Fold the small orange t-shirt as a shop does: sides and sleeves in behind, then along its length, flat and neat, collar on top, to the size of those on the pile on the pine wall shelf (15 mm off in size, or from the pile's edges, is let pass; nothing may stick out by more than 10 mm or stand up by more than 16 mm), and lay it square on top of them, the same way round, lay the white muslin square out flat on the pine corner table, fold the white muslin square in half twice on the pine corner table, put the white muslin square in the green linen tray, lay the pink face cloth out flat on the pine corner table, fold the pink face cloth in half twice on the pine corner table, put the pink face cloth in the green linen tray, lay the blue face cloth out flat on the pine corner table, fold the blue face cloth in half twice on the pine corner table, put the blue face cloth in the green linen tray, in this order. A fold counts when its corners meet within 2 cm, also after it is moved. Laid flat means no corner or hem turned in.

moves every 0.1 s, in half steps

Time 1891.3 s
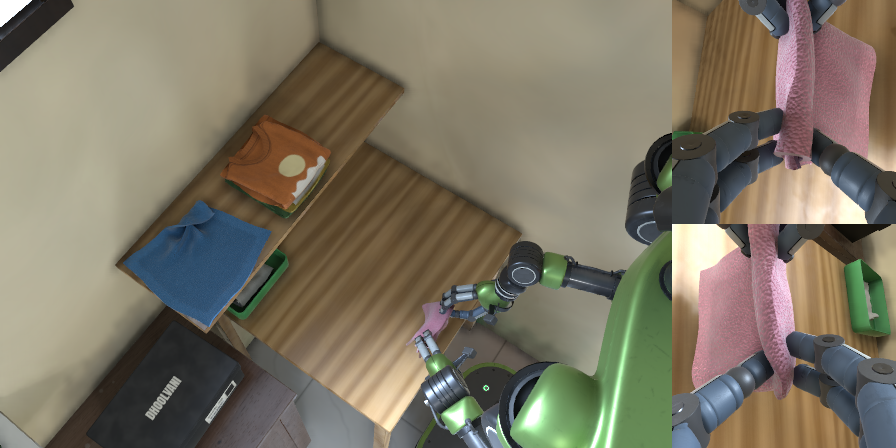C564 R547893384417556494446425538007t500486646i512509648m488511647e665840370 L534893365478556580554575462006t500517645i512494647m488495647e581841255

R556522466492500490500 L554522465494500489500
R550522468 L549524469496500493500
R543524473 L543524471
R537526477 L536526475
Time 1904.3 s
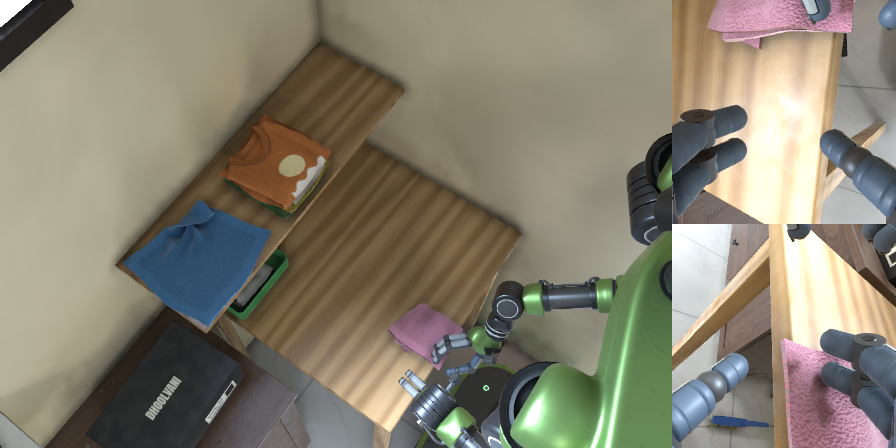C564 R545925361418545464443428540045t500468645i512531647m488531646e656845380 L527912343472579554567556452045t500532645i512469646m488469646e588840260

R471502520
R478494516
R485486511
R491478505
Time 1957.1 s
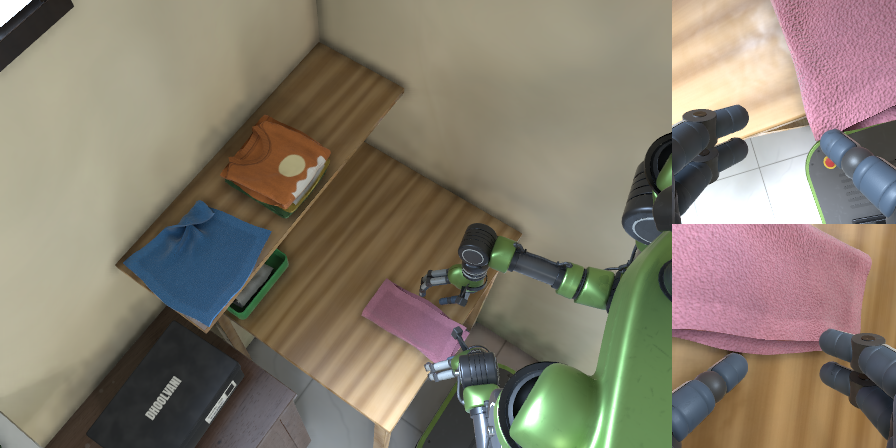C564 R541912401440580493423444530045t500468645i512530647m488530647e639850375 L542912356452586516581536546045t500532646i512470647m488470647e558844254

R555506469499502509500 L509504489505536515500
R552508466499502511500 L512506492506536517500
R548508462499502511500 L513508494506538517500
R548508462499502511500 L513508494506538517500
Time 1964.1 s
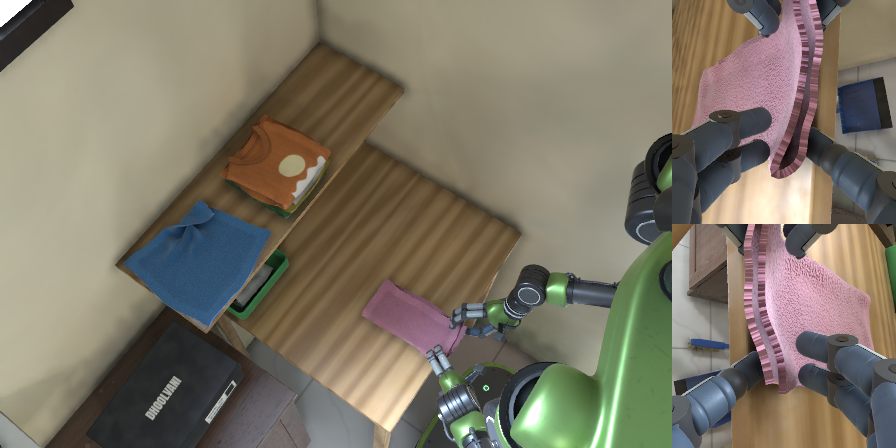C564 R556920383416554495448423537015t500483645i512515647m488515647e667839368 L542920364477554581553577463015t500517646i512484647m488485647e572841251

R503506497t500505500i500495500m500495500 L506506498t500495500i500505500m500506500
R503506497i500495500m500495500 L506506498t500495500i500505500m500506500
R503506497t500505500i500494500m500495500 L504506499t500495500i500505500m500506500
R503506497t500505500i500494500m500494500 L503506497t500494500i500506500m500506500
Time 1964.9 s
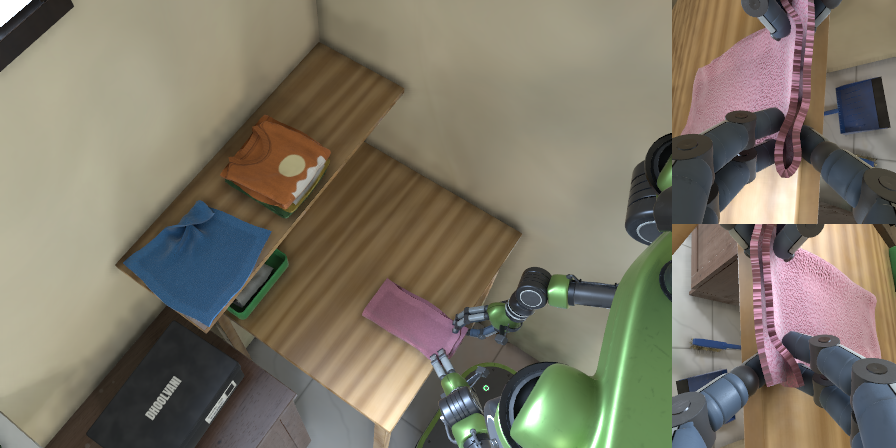C564 R557922382416554495448423537002t500489647i512507648m488508648e667839369 L544922363477554581553577463004t500513647i512492648m488492649e571841250

Rt500509496i500493496m500492496 Li500508499
Rt500514494i500490495m500489495 Lt500490496i500505497m500508497
Rt500513495i500491496m500490496 Lt500485494i500509495m500512496
Lt500481492i500511494m500515494
Lt500482492
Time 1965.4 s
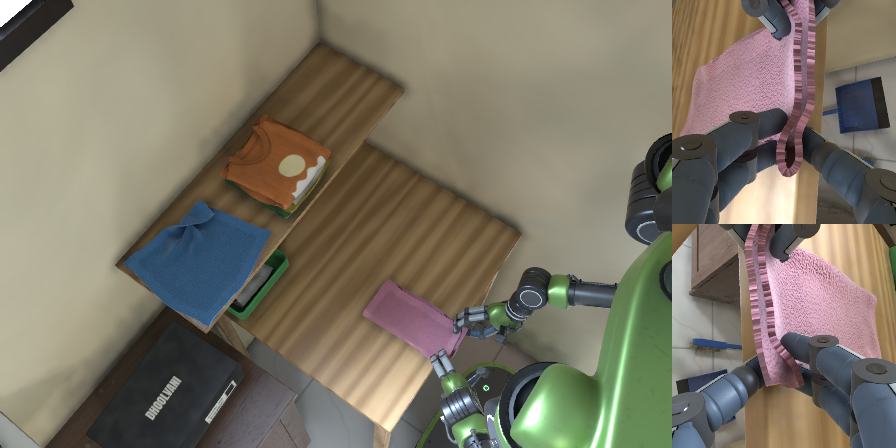C564 R557922382416554495448423537000t500489646i512506648m488507648e667839369 L544922363477554581553577463002t500513647i512494647m488494648e570841250

hold
Ri500490496
Rt500512495
Rt500513495m500489496
hold
Rm500489495
R498496501497500499500i500489495 L496496501
R497492503t500514494 L495490504497500499500
R493488504497500497500m500488495 L493486504
R492486507 L492484507497500497500
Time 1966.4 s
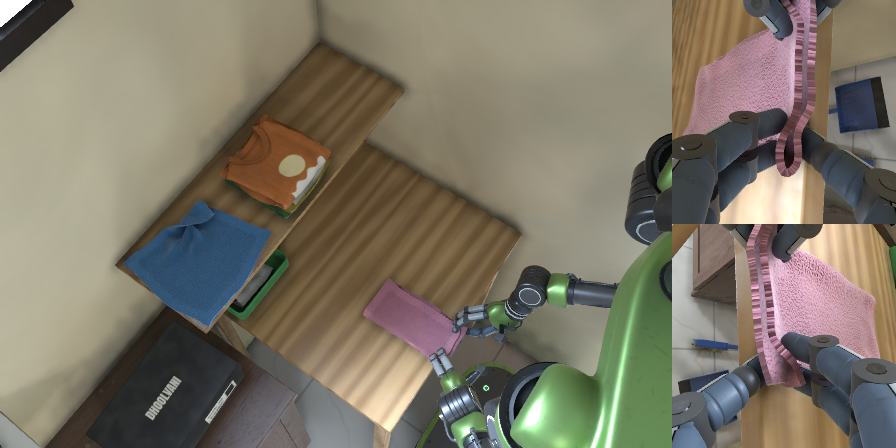C564 R556921383417555494447424538000t500490646i512506648m488507648e667839368 L543921363478555580553576463002t500512647i512494647m488494648e571841251

R490484508497500497500i500488495 L489486506
R488484508497500497500 L488484508497500497500
R486484509496500495500t500515494 L486484509496500495500
R485482511t500515493 L485482511
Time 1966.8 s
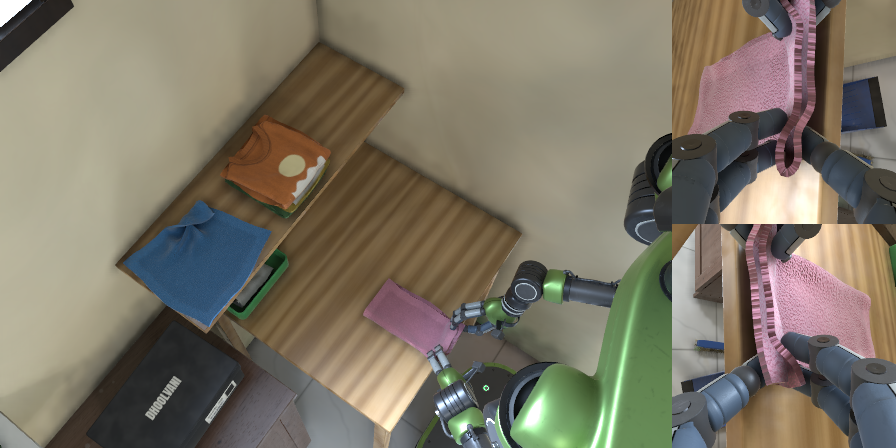C564 R554918384418557493446426539000t500490646i512506648m488507648e665840367 L541918364479557579555574461001t500512647i512494647m488494648e573841252

R483480512496500495500m500488494 L481480513496500495500
R482480515496500495500i500487494 L480478515496502495500
R478478516496500493500m500487494 L478476516496500493500
R476476517496498493500t500516493 L476476517496500493500
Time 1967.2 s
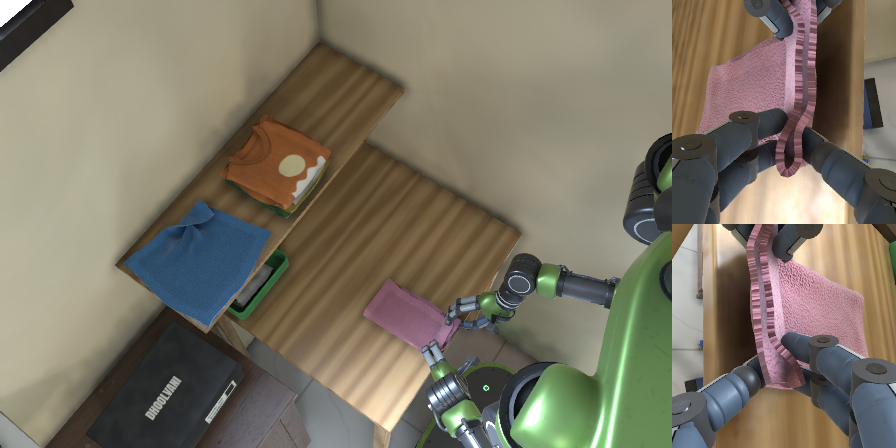C564 R552915386420559492443428541000t500490646i512506648m488506647e662841367 L538915367481559578557572460001t500512647i512494647m488494648e575843256

R474474517496500493500 L474474517496500493500
R475472519495500491500 L473472520495500491500
R473470520495500491500 L471470520493500492500
R471468520495500491500 L469470521493500492500
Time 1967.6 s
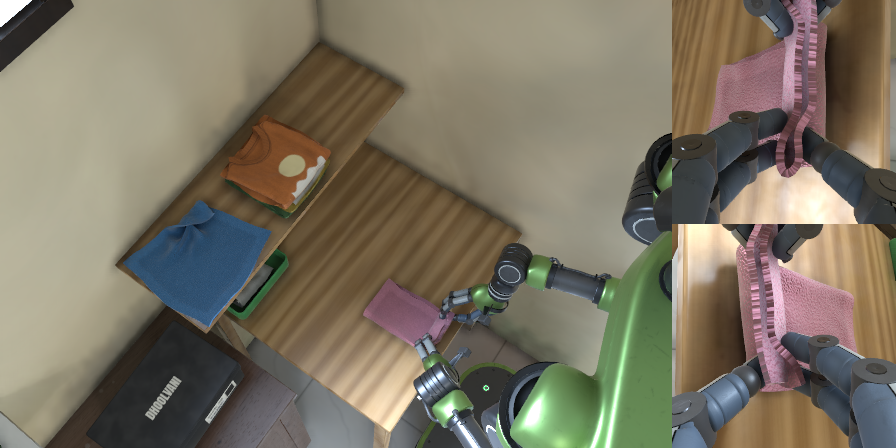C564 R547911389422562490440432543000t500490646i512506648m488506647e657844367 L534911370484562576560568458001t500512647i512494647m488494648e575845261

R470468523493500492500 L468468524493500492500
R468466524492500490500 L466466524492500490500
R468466524492500490500 L466464524492500490500
R466464524492500490500 L466464524492500490500
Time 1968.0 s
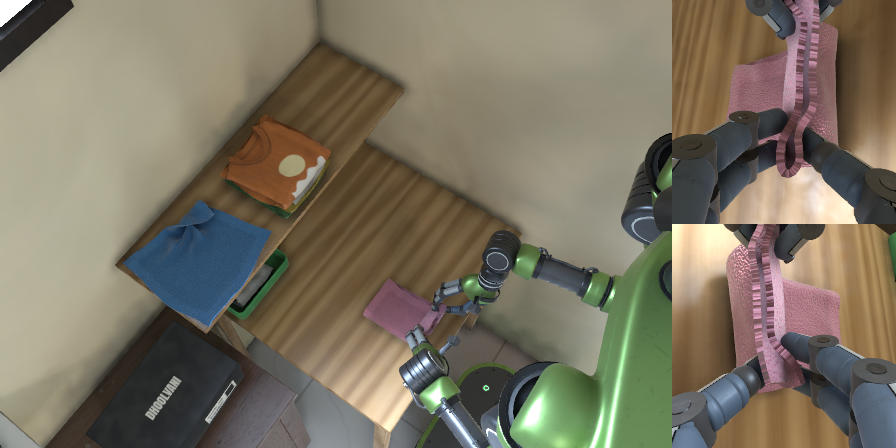C564 R543906392426566488437437545000t500490646i512506647m488506647e650847369 L529906373487566574563563455001t500512647i512494647m488494648e574847268

R466468524492500490500 L466468524492500490500
R466474524492500490500 L464474525492500490500
R466484524492498490500 L464484525492500490500
R466496524494498489500 L464496525494500489500
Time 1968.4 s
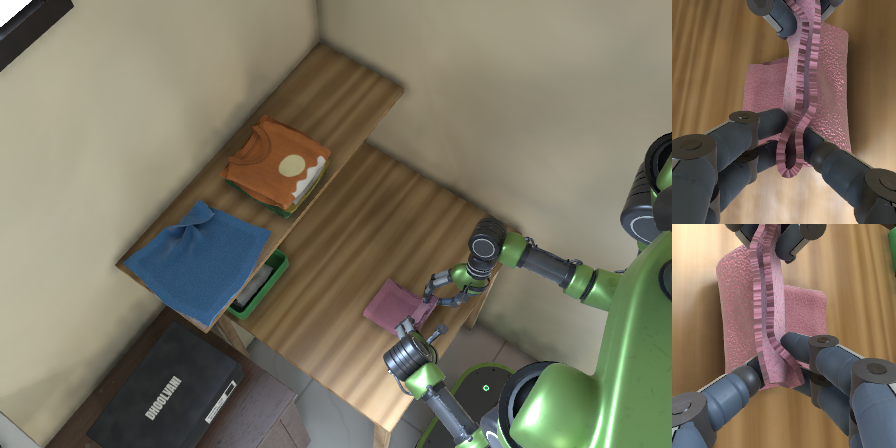C564 R537902396429569485433442547000t500490646i512506647m488506647e642849372 L523902377491570571567558453001t500513647i512494647m488494648e570850276

R468508524494500489500 L466508524494500489500
R467518522494500489500 L466518524495500491500
R469522521493500492500 L467524522493500492500
R471524520493500492500 L469524521493500492500
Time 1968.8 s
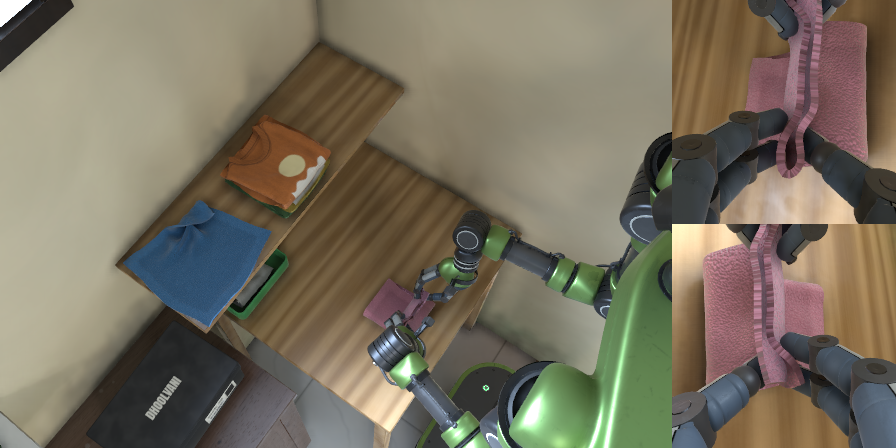C564 R532905400433572482430448549000t500490646i512506647m488506647e634851377 L518905381494572569569552451001t500513647i512494647m488494648e565852284

R473524520496500493500 L471524520493500492500
R475522519496500493500 L472522518496500493500
R478522516496500493500 L476520517496500493500
R480520515 L478520516496500495500
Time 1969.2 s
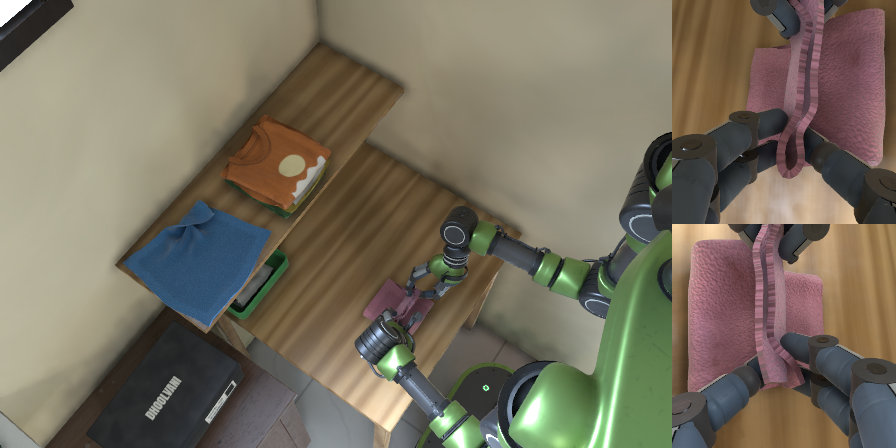C564 R528909403436574480428452551000t500490646i512506647m488506647e627852380 L514909384497574567572548449001t500513647i512494647m488494648e560852290

R481518513 L481518513
R483516512499500498500 L481516513
R485514511 L484516510
R487512511 L485512511
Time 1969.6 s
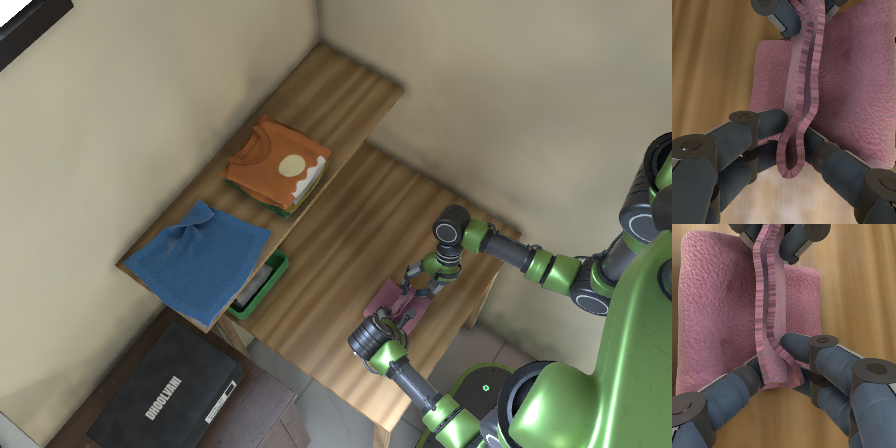C564 R525912405437575480428453551000t500490646i512506647m488506647e623852382 L511912386498575566572547449001t500513647i512494647m488494648e556852294

R488512508 L488512508
R488510508 L488510508
R490510508 L490510508
R492510507 L490508508
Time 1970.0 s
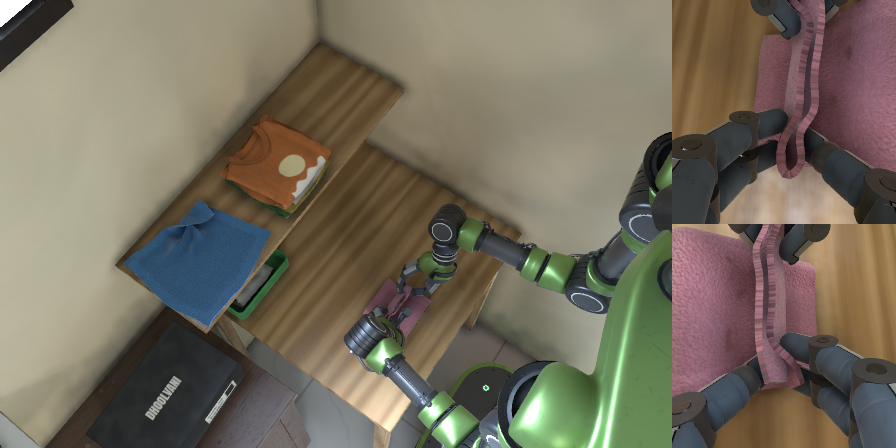C564 R523913406437575480428453551000t500490646i512506647m488506647e620852384 L509913388498575566572547449001t500513647i512494647m488494648e555852296

R492508507 L489508506
R491506505 L491508505
R493508504 L493508504
R495510504 L497510503
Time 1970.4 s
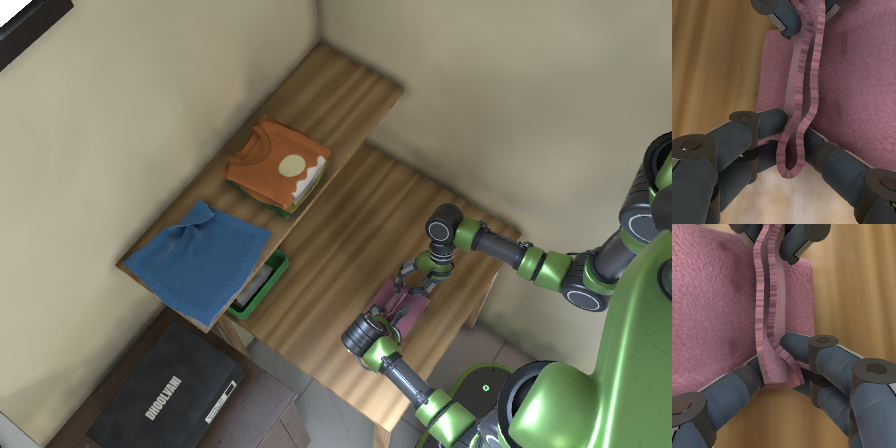C564 R521915407437575480428453551000t500490646i512506647m488506647e618852385 L507915389498575566572547449001t500513647i512494647m488494648e553852298

R498510501 L498510501
R500512500 L500512500
R502512499 L499512498
R502512499 L501512497
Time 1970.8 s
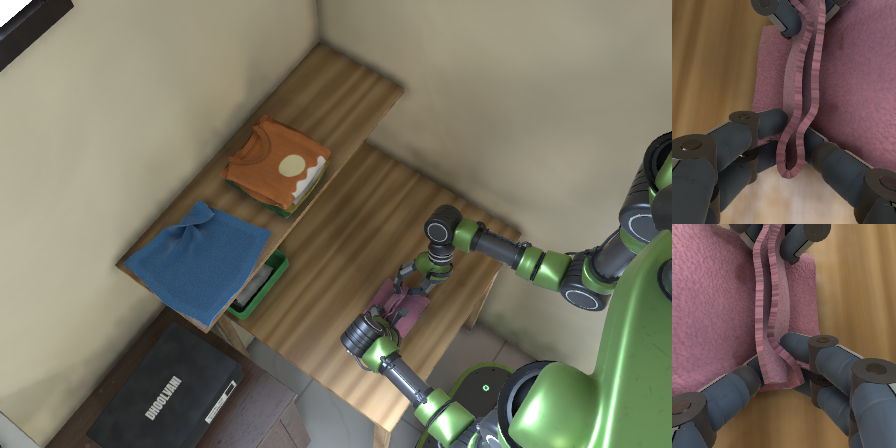C564 R521917407437575480428453551000t500490646i512506647m488506647e618852385 L507917389498575566572547449001t500513647i512494647m488494648e553852298

R502508499 L501508497
L502506499
hold
hold
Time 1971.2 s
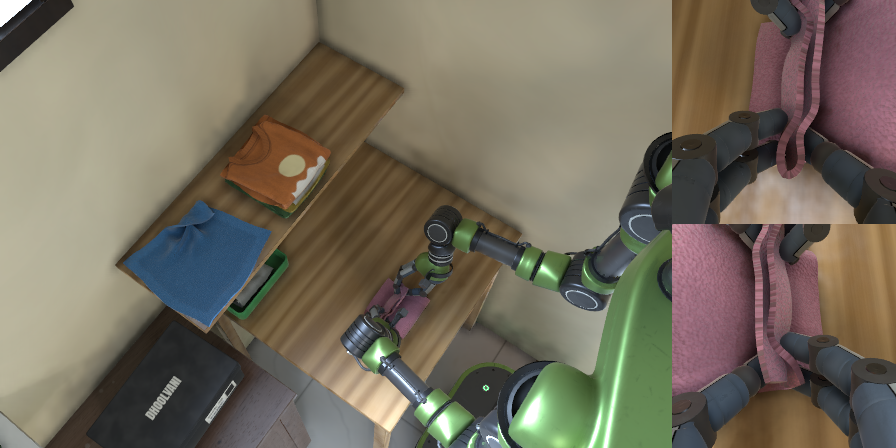C564 R521918407437575480428453551000t500490646i512506647m488506647e617852385 L507918389498575566572547449001t500512647i512494647m488494648e552852298

hold
hold
hold
L501498497
L503498497
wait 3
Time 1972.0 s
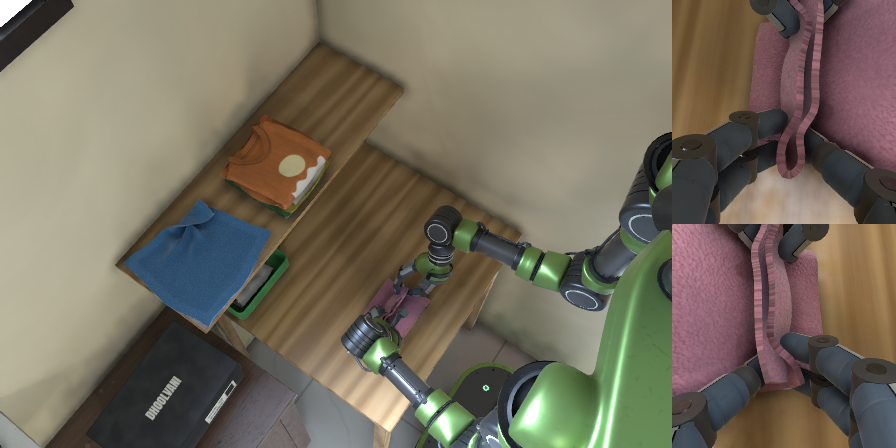C564 R521918407437575480428453551000t500490646i512506647m488506647e617852385 L507918389498575566572547449001t500512647i512494647m488494648e553852298

hold
R498498501t500512494i500491496m500491496 L498498501t500486493i500508495m500510495
R494496502t500499497i500504498m500504498 L496496501t500499497i500495498m500496498
R493494504t500484499i500519499m500519499 L493496504t500514499i500481500m500481500
R491494505t500479500i500523500m500524500 L493494504t500519499i500477500m500477499
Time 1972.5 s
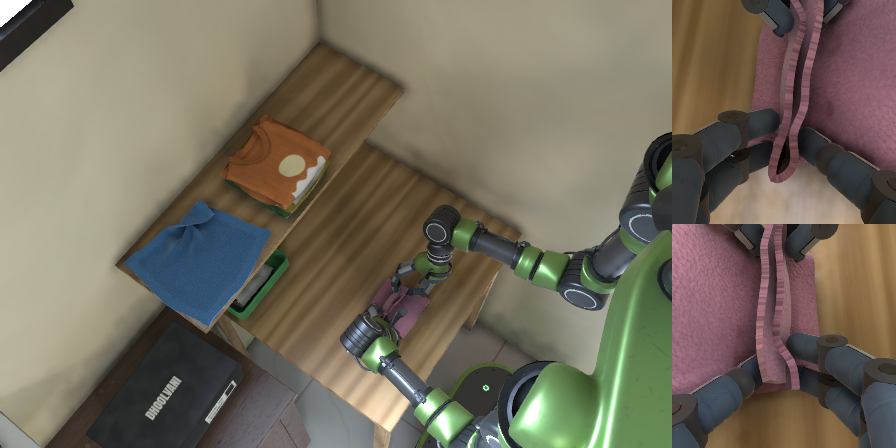C564 R521918408437575480428453551006t500487645i512510646m488510646e617852386 L507918389498575566572547449008t500514645i512489646m488490646e552852299

R491494505t500479501i500524500m500523500 L493494504t500521500i500478500m500478500
R491494505t500485500i500513500m500512500 L493494504t500514500i500488500m500488500
R493494504t500489500i500505500 L493494504t500510500i500495500m500495500
R493494504 L493494504
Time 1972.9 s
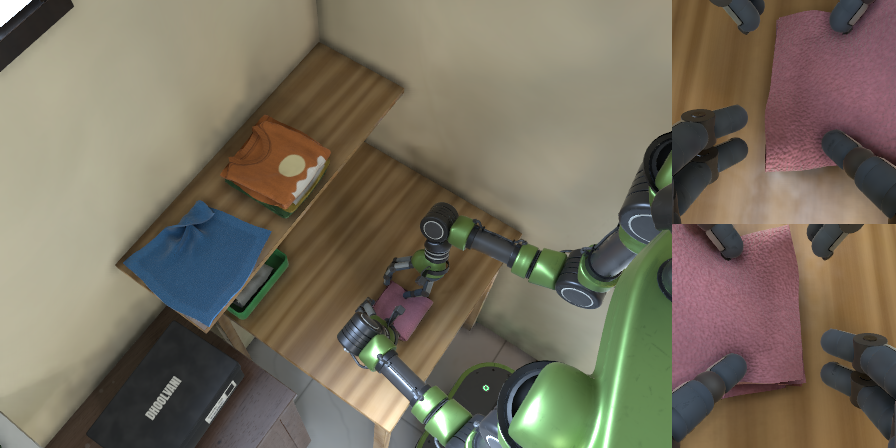C564 R519917409437575480428453551047t500466645i512531647m488531646e615852387 L505917390498575566572547449047t500534645i512469647m488470647e551852300

R493494504 L493494504
R492494503 L494494506
R491494503t500498500 L494494506t500501500
R491494503t500501500 L494494506t500499500
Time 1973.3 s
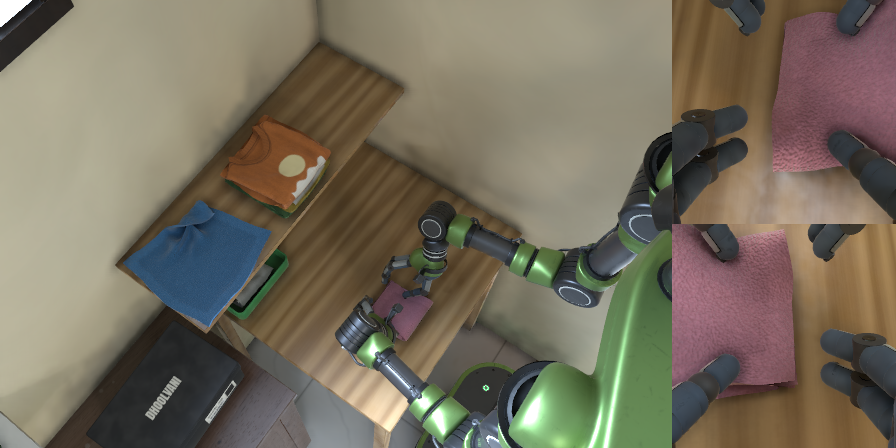C564 R518916410437575480428453551051t500463645i512531647m488531646e614852387 L504916391498575566572547449050t500537645i512469647m488470647e550852301

L495496504t500498500
Rt500503500 Lt500497501
R500498500t500503500 Lt500497501
Rt500503500 Lt500497501
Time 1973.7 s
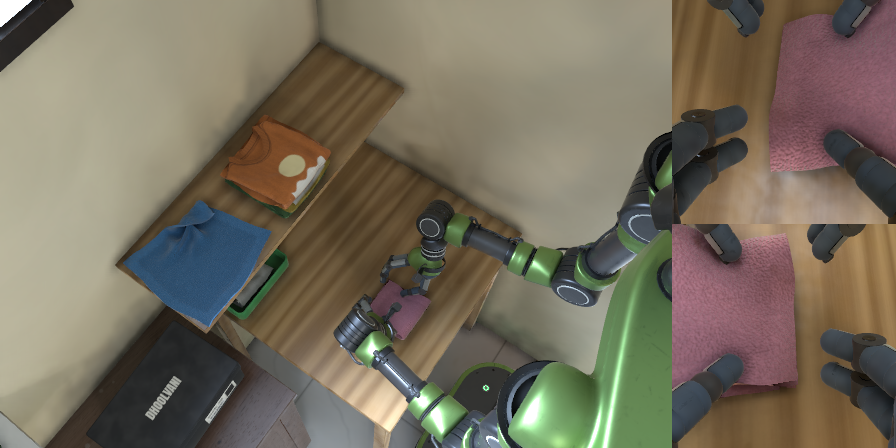C564 R517915410437575480428453551048t500466645i512531647m488531646e613852388 L503916392498575566572547449047t500533646i512469647m488470647e550852301

Rt500503500 Lt500497500
Rt500503500
Lt500498499
hold
Lt500500499
Lt500501500
hold
R504498499
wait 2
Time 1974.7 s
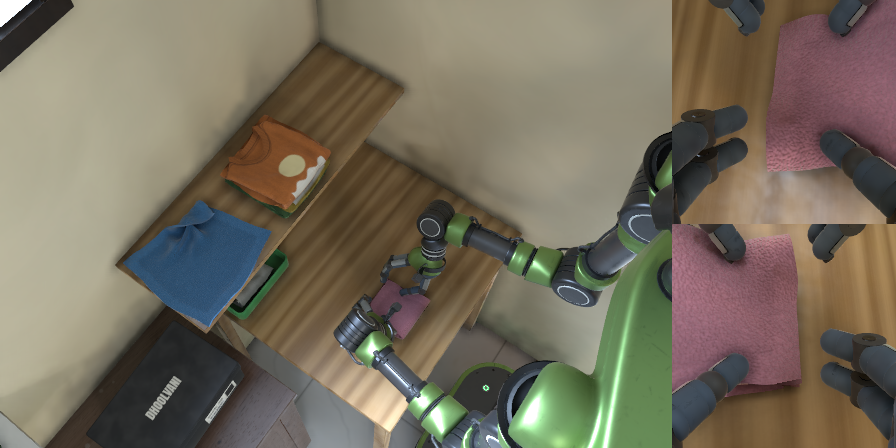C564 R517915410437575480428453551045t500469645i512531647m488531646e614852388 L503916392498575566572547449045t500532645i512469647m488470647e550852301

hold
R499504498t500499500 L502504499
R497510499 L504510499
R497512499 L504512499
R499512498 L504512499
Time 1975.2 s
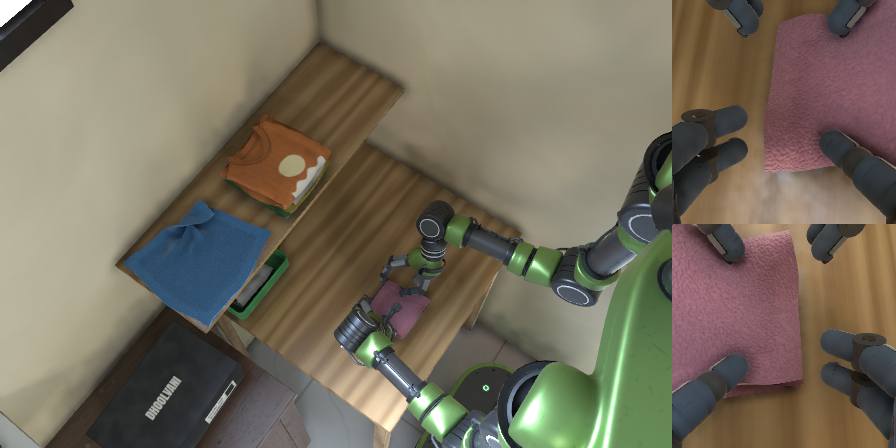C564 R517916410437575480428453551045t500468645i512531647m488531646e613852388 L503917392498575566572547449045t500531645i512469647m488470647e550852301

R507508496 L509508495
R513504489 L516504490
R522502484 L522502484
R530502477t500498501 L531502479
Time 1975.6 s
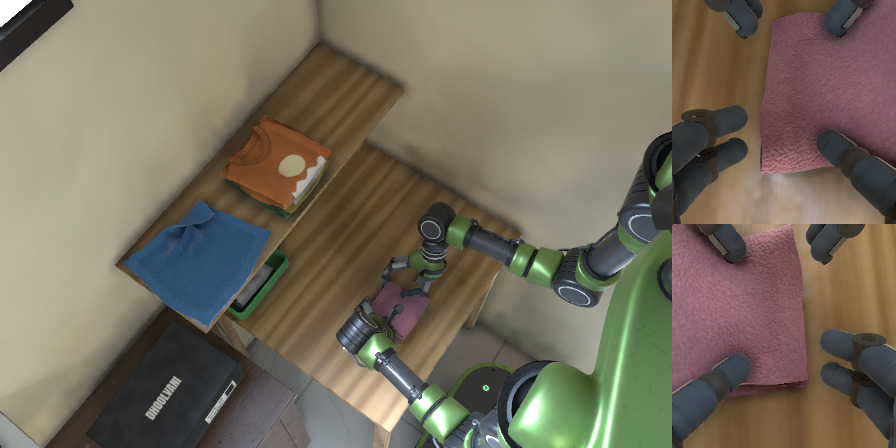C564 R518917409437575480428453551043t500470645i512531647m488531646e614852387 L505918391498575566572547449043t500530645i512469647m488470647e551852300

R539502472t500497501 L541500471t500503501
R549502464 L550500466t500504501
R558500459t500496501 L558500459
R565500455t500495501 L562500453t500504501
